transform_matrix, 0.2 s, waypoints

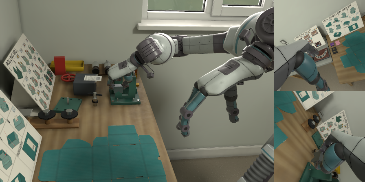R 591 -443 144, -11 -46 -88, 98 -21 -1, 12, tips 21 35 152, 23 80 155, 8 55 79. L 564 210 371, 0 0 -100, -100 0 0, 119, tips 21 13 152, 30 -130 154, 6 -130 154. Base. Camera 951 702 758, -33 -82 -47, -94 34 5
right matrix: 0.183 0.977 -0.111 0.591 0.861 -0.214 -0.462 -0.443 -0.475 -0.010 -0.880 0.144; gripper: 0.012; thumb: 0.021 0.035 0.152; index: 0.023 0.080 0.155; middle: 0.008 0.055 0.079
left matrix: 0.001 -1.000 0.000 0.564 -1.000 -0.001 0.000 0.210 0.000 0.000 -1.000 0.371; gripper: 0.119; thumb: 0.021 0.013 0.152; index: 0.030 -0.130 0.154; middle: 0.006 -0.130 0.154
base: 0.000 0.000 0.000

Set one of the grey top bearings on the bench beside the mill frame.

right matrix: 0.183 0.978 -0.105 0.590 0.862 -0.211 -0.461 -0.443 -0.472 -0.006 -0.881 0.094; gripper: 0.000; thumb: 0.024 0.065 0.142; index: 0.028 0.050 0.143
left matrix: 0.001 -1.000 0.001 0.564 -1.000 -0.001 0.000 0.210 0.000 -0.001 -1.000 0.372
